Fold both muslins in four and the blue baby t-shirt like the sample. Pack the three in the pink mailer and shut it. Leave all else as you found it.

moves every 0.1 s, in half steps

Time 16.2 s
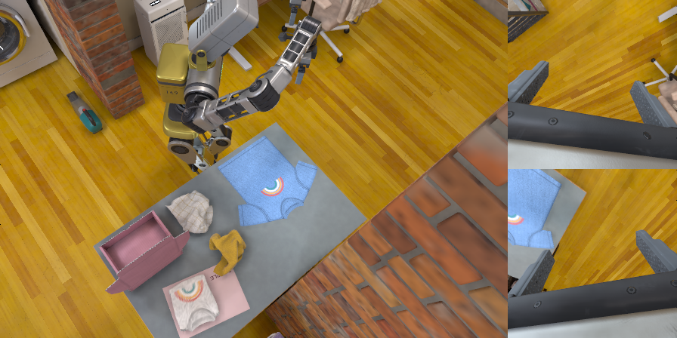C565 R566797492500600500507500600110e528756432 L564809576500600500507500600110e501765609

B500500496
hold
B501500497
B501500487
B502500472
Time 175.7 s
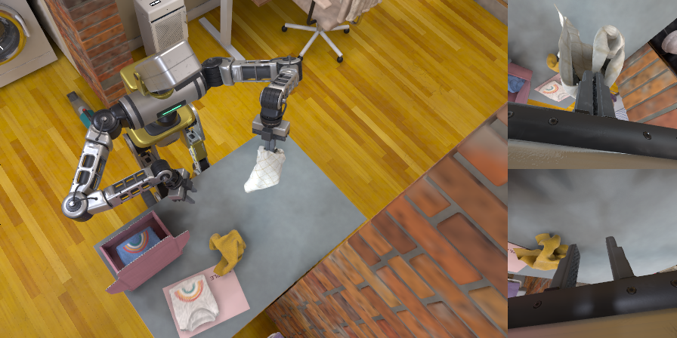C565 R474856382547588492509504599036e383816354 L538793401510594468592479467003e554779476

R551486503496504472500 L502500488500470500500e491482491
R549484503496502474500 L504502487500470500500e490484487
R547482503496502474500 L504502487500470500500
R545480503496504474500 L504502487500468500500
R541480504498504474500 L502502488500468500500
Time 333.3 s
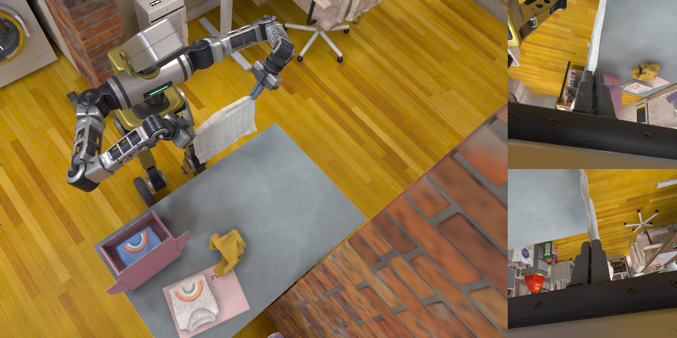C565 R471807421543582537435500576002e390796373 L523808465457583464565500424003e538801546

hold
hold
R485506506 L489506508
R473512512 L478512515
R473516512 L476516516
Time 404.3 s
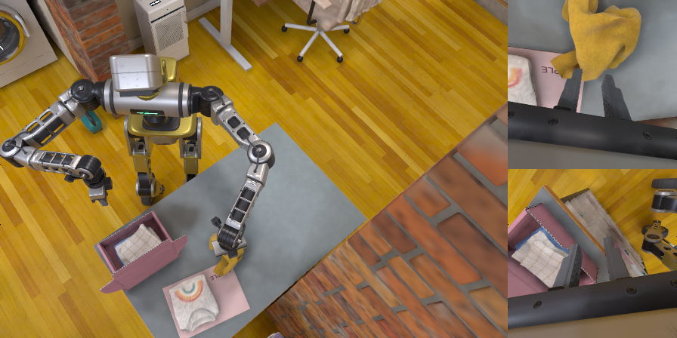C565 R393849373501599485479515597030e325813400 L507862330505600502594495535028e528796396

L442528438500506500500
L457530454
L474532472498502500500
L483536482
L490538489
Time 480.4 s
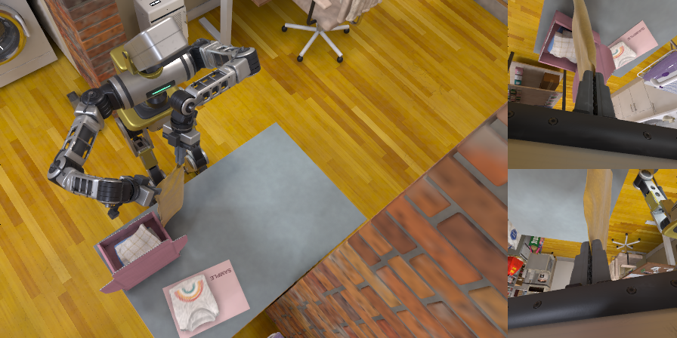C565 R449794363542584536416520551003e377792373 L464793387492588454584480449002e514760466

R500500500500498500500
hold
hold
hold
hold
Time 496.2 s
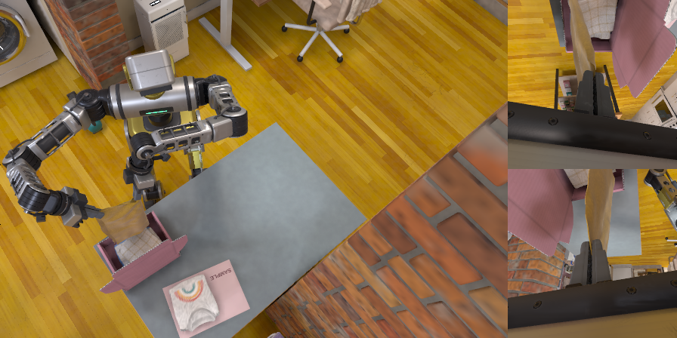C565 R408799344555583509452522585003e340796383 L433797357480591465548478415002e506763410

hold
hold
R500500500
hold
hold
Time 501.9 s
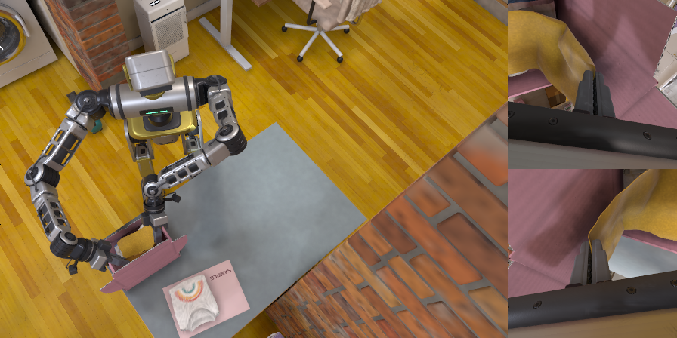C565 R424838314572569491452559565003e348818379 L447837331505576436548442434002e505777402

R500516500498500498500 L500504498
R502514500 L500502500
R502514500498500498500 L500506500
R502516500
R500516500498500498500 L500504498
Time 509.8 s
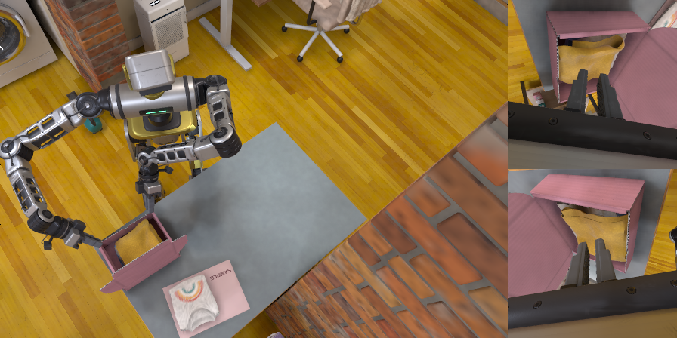C565 R393855332568572484453559566010e320820404 L435850364495579439552450431016e500778401

R489466427474506490500 L545430479506506525503
R491468428474506488500 L541432476506504523500e591486541
R496470434476506487500 L538436472506504523500e581490543
R501474437478506489500 L535434466504504524500
R503476437480506491497 L533434463504504524504
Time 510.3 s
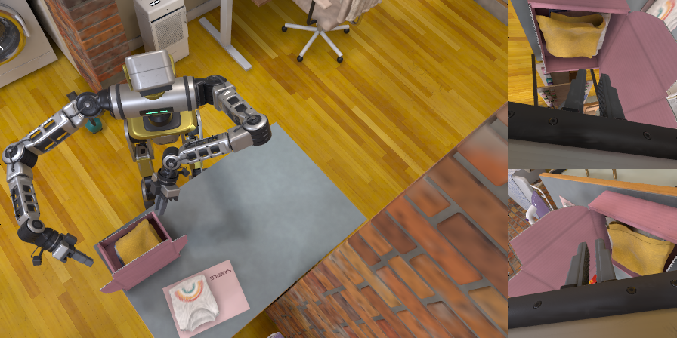C565 R392847314574558466464577553010e323822399 L445831357474578443559466427022e525775411

R505478437481506493500 L533432461506504523500
R505478437481506493492 L535432460506506523500
R508480442480506491500 L535436460506506523500
R512480444482506490500 L534446459506504523504
R517484449483504492500 L530458459504504524500
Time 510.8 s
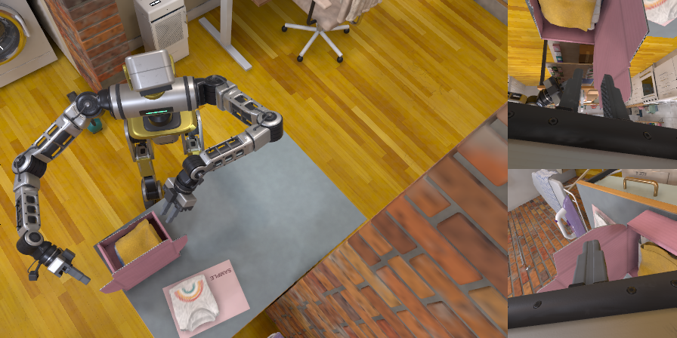C565 R394842297576546453472587540000e331826392 L455815346455573449561484423026e536780418

R520486455483504492500 L529472461504504524500
R524492460487504494500e527504480 L523486464503504520500e510524499
R527492464491504495500 L519494465502504516500
R528492468493502497500 L513498464502502514500
R530496469494502499500 L508500460504502514500
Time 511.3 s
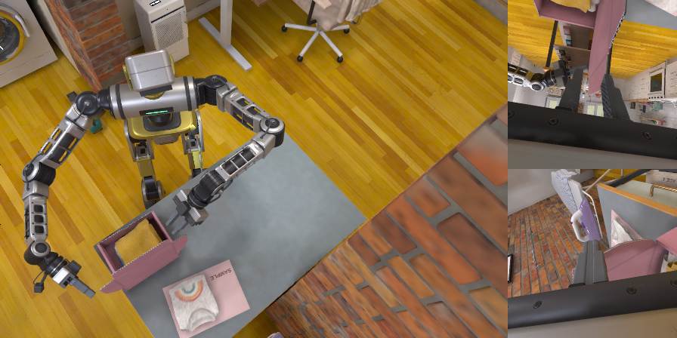C565 R401839287577537448477592532000e340827386 L460811336441566453560497420026e538787417

R532498473494502499500 L504500461504502514500
R533498477495502497500 L503500463502502512500
R520498487 L501500478501502508500
hold
hold
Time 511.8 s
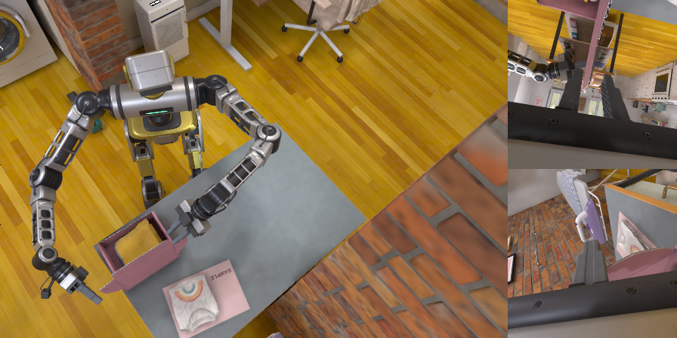C565 R407839283577535446479593529000e347828382 L460811330436562455559503419026e535792413

hold
L487512492500500500497
L475524481500500500494
R500500500 L473528482
L480520487500500500493
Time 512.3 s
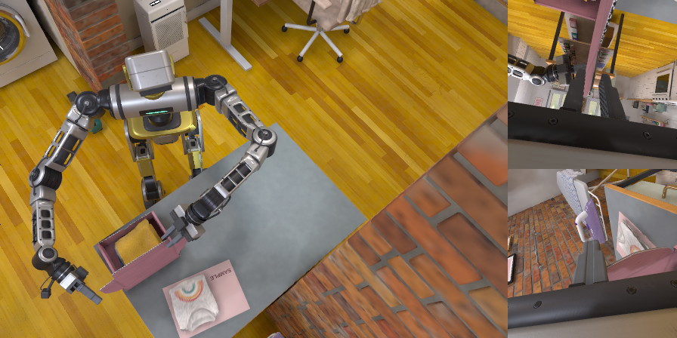C565 R407839283577535446479593530000e346828383 L456816327436562455559503419013e532793410

L486514490
L489510494498500500495
L493506495
L495504497
Le498492500
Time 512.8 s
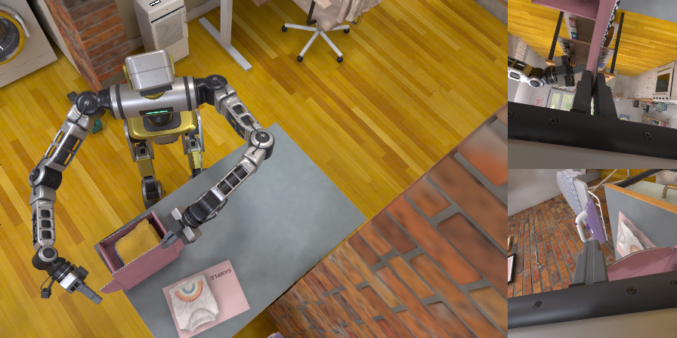C565 R407839283577535446479593530000e346828383 L453818325436562455559502419006e530795408

hold
hold
hold
L500500502495500495500
L498500502488500490500
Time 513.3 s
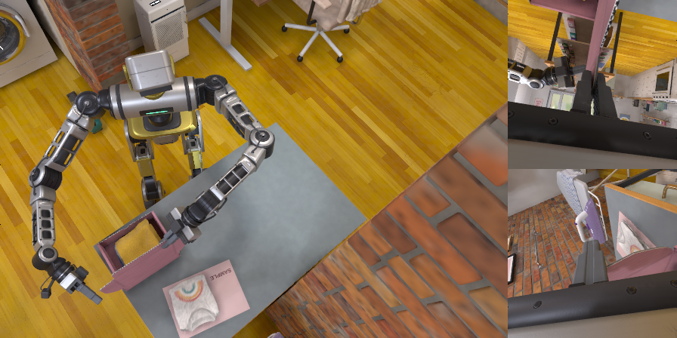C565 R407839283577535446479593530000e346828383 L453818325437562453559499419006e530793409

L498500502486500490500
L500500502486500490500
L500500502484500488500
L500500502484500488497
L498500502484500488500
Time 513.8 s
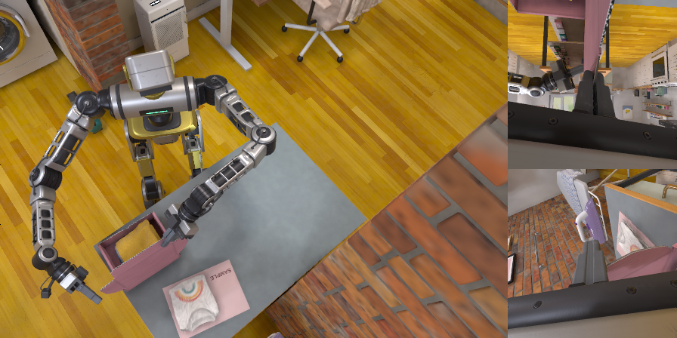C565 R407839283577535446479593529000e346828383 L453818326443561445558481420002e532790410

L498500502482500488505
L498500502480500485500
L497502505477500481500
L497502505475498481500
L499502504475498481500e499476506
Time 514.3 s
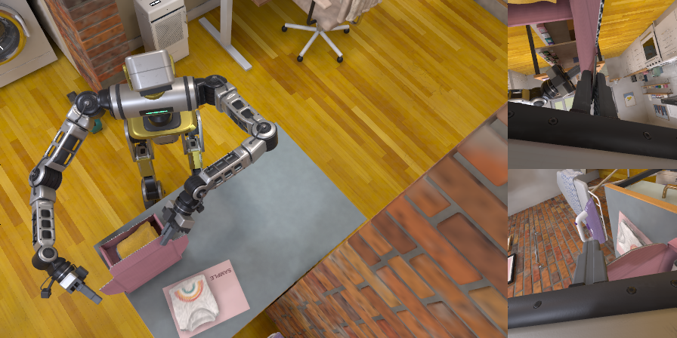C565 R407839283577535446479593529000e346828383 L452818327452556432554458427006e532786412

L498504502475500481500
L496504503475500481500
L496504503475500481500
L496502503473500480500
L498504502473500480500
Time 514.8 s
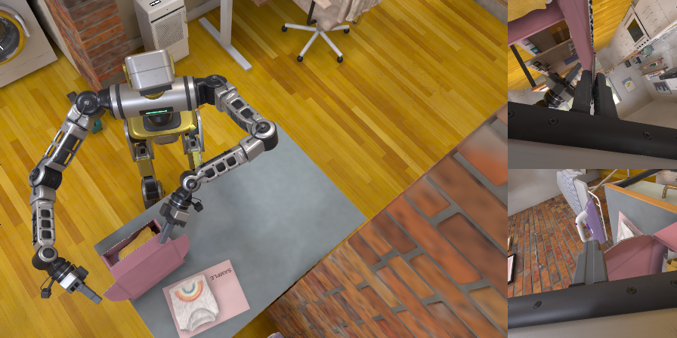C565 R407839283577535446479593530000e346827383 L451819328461547421544433439007e532785412

L498504502473500482500
L498504502473500482500
L498504502475498483500
L498502500484498490500e497506496
hold
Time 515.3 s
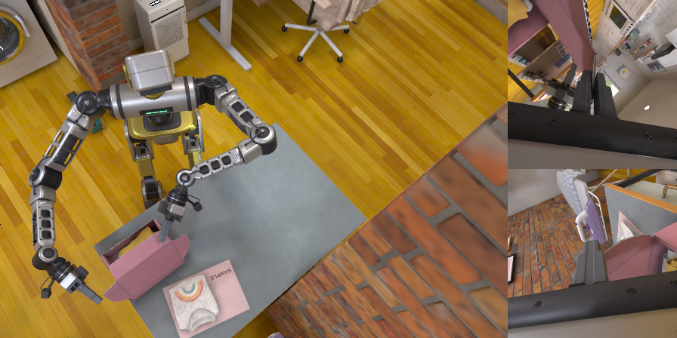C565 R407839283577535446479593530000e346827383 L451820329467536413535419453006e532789411

L502500498498500498500
hold
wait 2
L500502500495496495500
L498504502491492491500
L496506503486490490500
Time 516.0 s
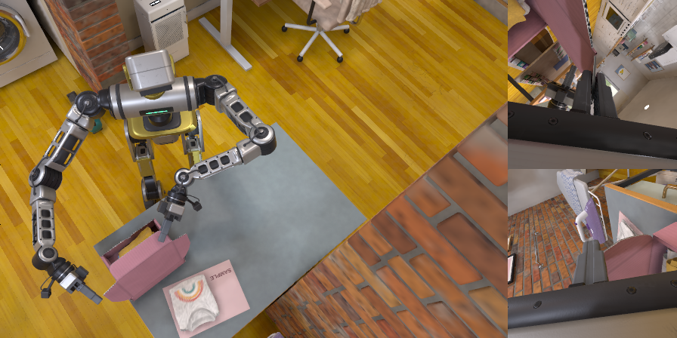C565 R407839283577535446479593529000e346827383 L451820329470534411533416456006e531789410

L496506503486490490500
L496508503484494486500
L495508505479498483500
L495508505477498481500
L495508505477500479500
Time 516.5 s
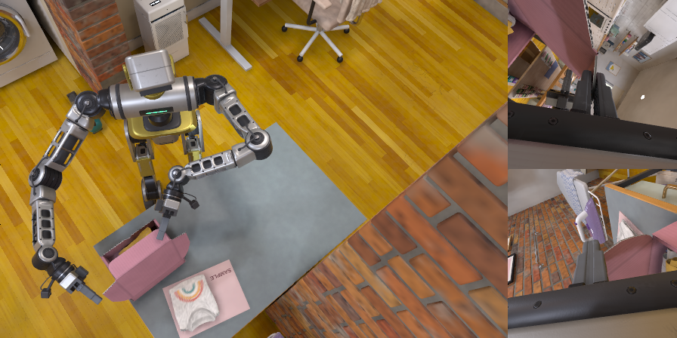C565 R407839283577535446479593530000e346827383 L450822331478522405524407473006e528793407

L495508505477500479500
L495510505477500481500
L494510503479500481500
L494508503481500481500e484508490
L496506503486500488500e489502494
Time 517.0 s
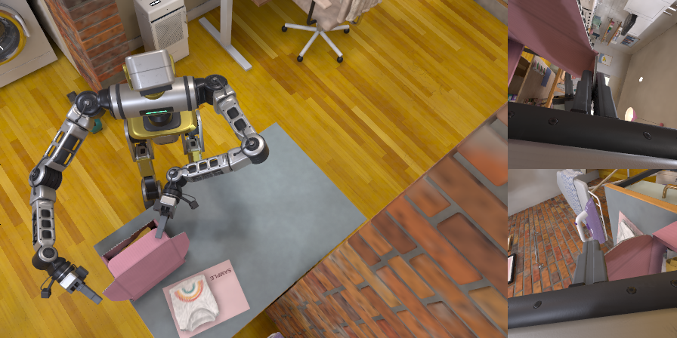C565 R407839283577535446479593529000e346827383 L448823332480506402506400493006e525797405

hold
L500502498
hold
L500502498500500498500
L500504500493500491500
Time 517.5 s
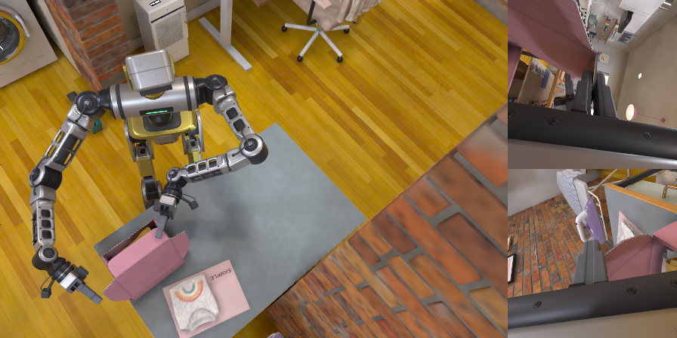C565 R407839283577535446479593529000e346828383 L448824332480503402504400496006e524797404

L498506500484500484500
L498506500479500483500
L500506500479500483500
L500506500479500483500
L500508500479500481500
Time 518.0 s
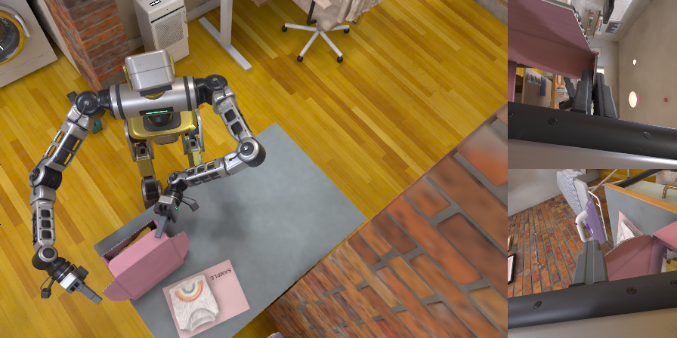C565 R407839283577535446479593530000e346828383 L448825332479488403488402514006e522800403

L500508500479500481500e485504492
L500506500479500483500
L500506500479500483500
L500506500479500483500
L500504498486500490500
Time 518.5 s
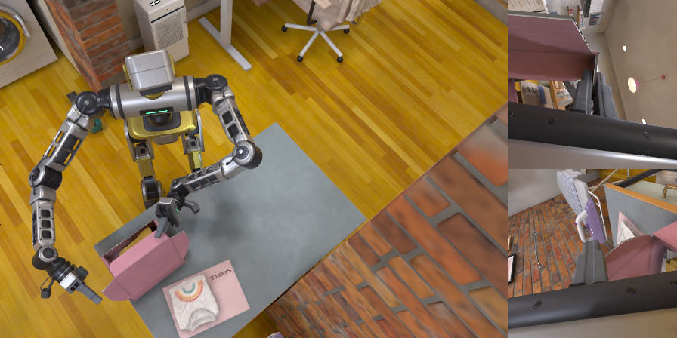C565 R407839283577535446479593530000e346827383 L448827333476474407473409533005e519802401

hold
hold
L500500502500500500510
L501500504500500498521
L501500508
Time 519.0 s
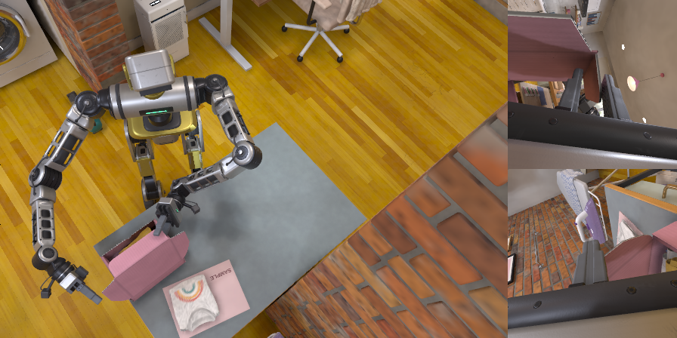C565 R407839283577535446479593530000e346827383 L448826333476473407472410533027e519802401

L501500510
L504502514
L507504519
L508506527
L511508531500500502504e509502505
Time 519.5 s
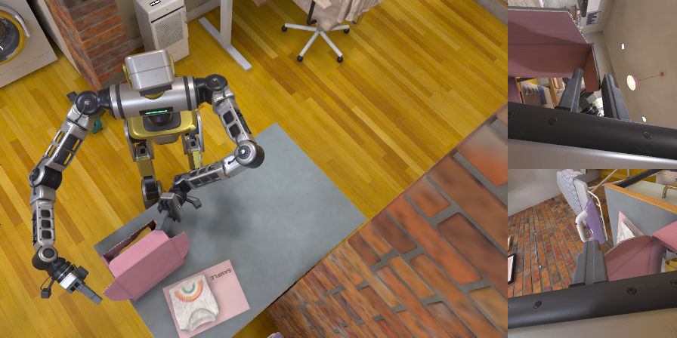C565 R407839283577535446479593530000e346827383 L449827338476473407472410533027e521802402

L513510536e513498506
L514508538500500500500
L508504525
hold
hold
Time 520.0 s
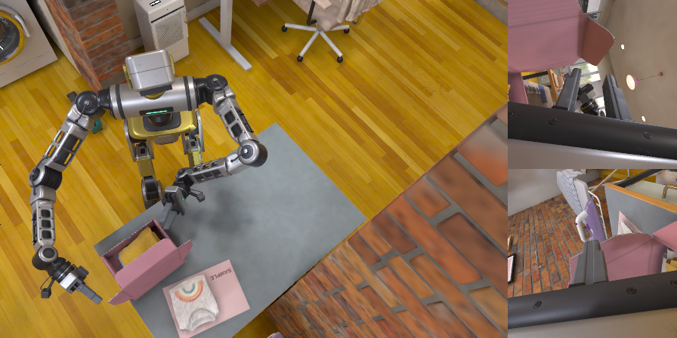C565 R407839283577535446479593530000e346827383 L451828345476473407472410533031e524803403

hold
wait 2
R500500500498500498500 L513504508507490507494
R500500498 L529508516512482512489
R500500498498498498500 L535510517514480514500
R501500496495498497500 L534510513515480516494
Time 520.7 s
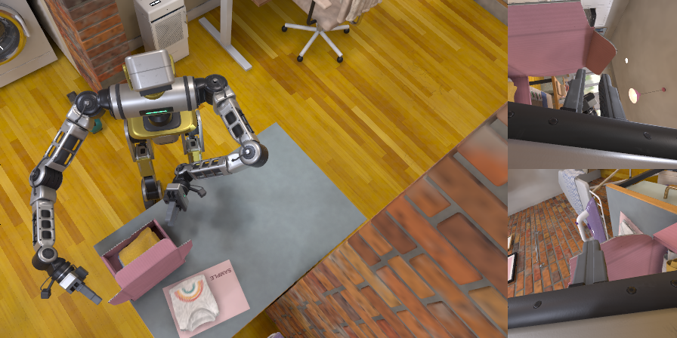C565 R407839283577533446480594528000e347828383 L456830347488479403476406524020e525805404

R503502495495498497500 L532512509515480516500
R503502495498498498500 L533512505515480516496e502508502
R503498495498498498500 L533510501515480516500e502506502
R505498493495498497500 L530508498515480516500
R509500493495498497500 L533512493515478516500
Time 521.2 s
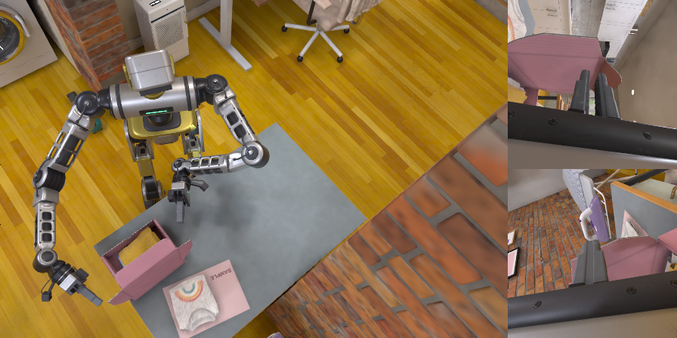C565 R408839282579529446482595524000e349829382 L465833348509493401488401506009e527809405

R513500490498498498500 L536512487515478516500
R518496485495498497500 L541510478516480516500
R520496485495498497500 L544510471516480516491
R522500485495496497500 L541510466516478516500
R522498485 L537510464515478516500
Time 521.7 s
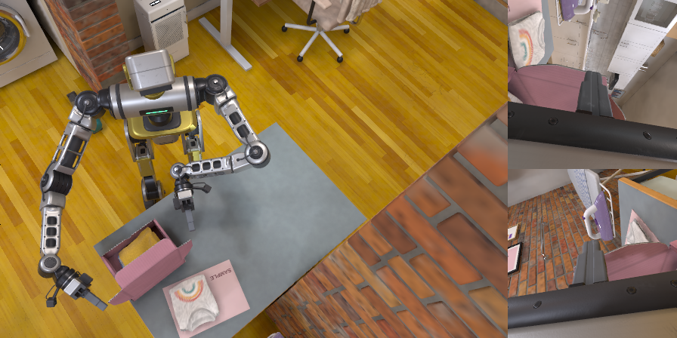C565 R412838278581525447484597520000e357828378 L476836342528510405504401490000e529811407

R520500487498498498500 L529512463510484513500e498502498
R517502489495498497500 L523512462507490509500e495496497
R515504490 L516510457507492507500
R513506492498500498500 L510510458505494505500
R507502495 L506508475503496504500
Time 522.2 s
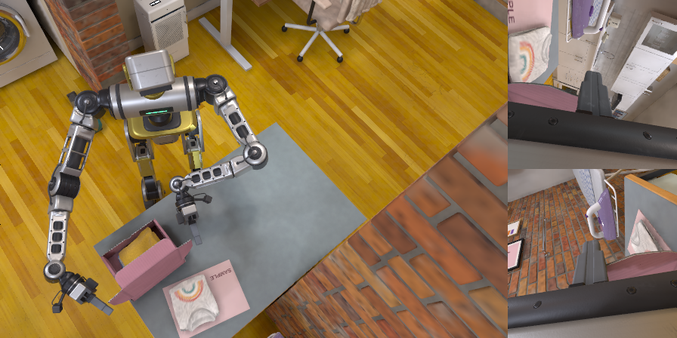C565 R417839275583521448486597517000e364827376 L482839331537520409514402484000e527812406

hold
hold
hold
R503502504 L495500497
R507502507 L493500493
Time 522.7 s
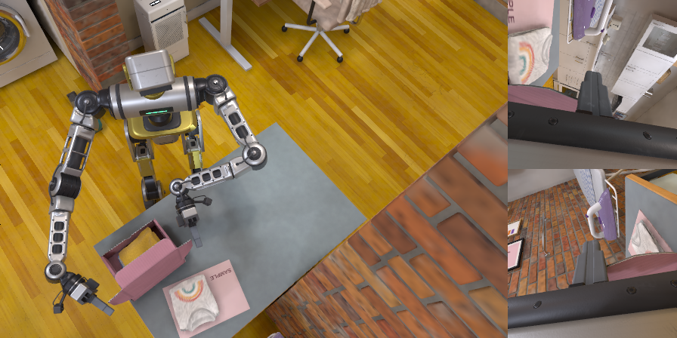C565 R418839275583521448486598517000e364827376 L482839329538521410515402484000e526812405

R507500505 L491500493
R505500503 L493500497
R499500506 L494500501
R495500509 L495498505
R490498512 L490498512
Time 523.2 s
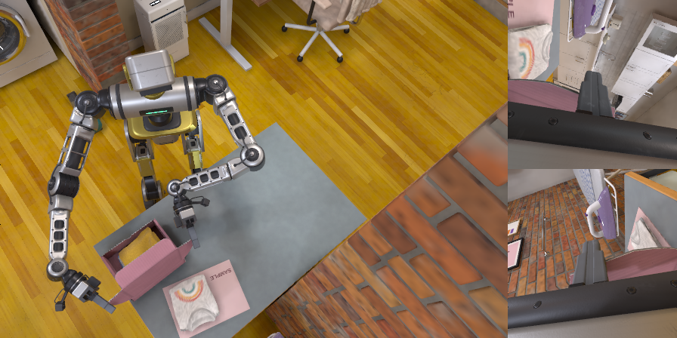C565 R418839277583521448486597517000e362829377 L480839329538521410515402484000e525812404

R486498514 L488498516
R486500516 L486500516
R486500516 L486500516
R490500516500498500500 L486500514
R492500515 L488500512
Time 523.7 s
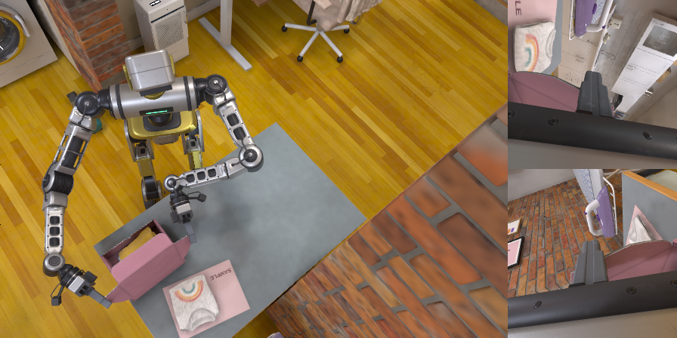C565 R415839281583521448486597517000e355832380 L476839333538521410515402484000e523813404

R492502515 L487500510
R494502515 L485502508
R496502517e477504511 L483502509
R497502519e477504511 L479502507
R501502522e480506513 L475502508
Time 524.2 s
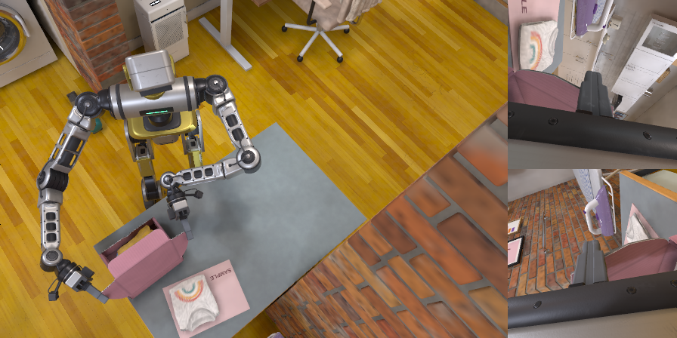C565 R411839284582521447486598517000e349834383 L473839336539521410514402484000e521814403

R506502525e482508513 L475502506
Re489506510 L480502501
R518502513 L485500496500504500500
hold
L493502495
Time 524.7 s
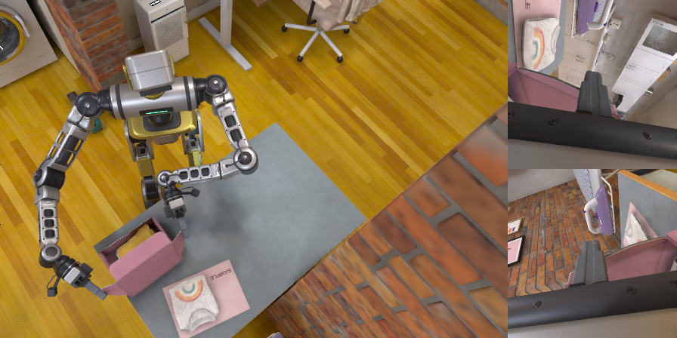C565 R410839287582521447486598517000e346834385 L471839337539521410514402484000e519814402

hold
hold
hold
hold
hold
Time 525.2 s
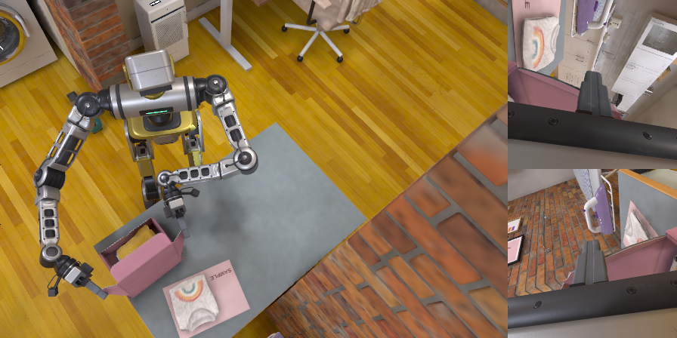C565 R411839287582521447486598517000e346834385 L471839337538520410514402484000e519814402

hold
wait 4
R512500500 L499502494
R516498498 L502500490
R518498495 L504498487
R518496495 L504496487e502488500
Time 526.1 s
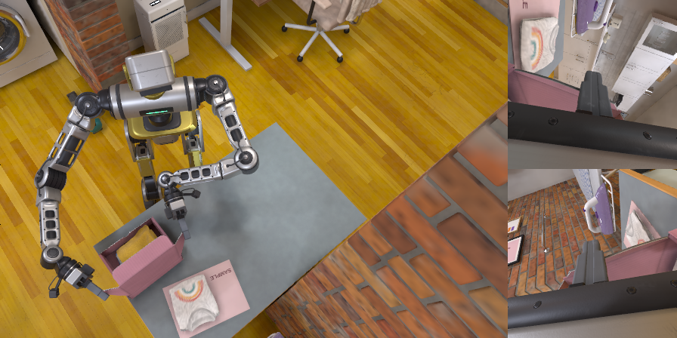C565 R412839286582521447486597517000e348834384 L472839336538521410514402483000e519814402

R516496496 L504496489
R516496496 L502494490
L501496492
R508498501
hold
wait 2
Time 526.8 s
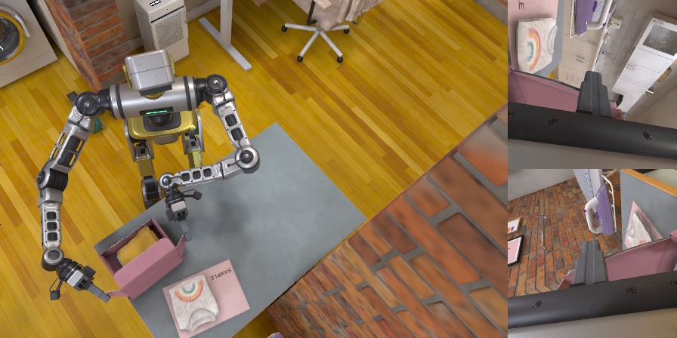C565 R413838285582521448485597517000e350833383 L473838335538521410514402483000e520812402

R507498505 L492498499
R505498509 L488500502
R506500511 L486500502
R505500509 L486500502
R505500509 L488500500500500500500
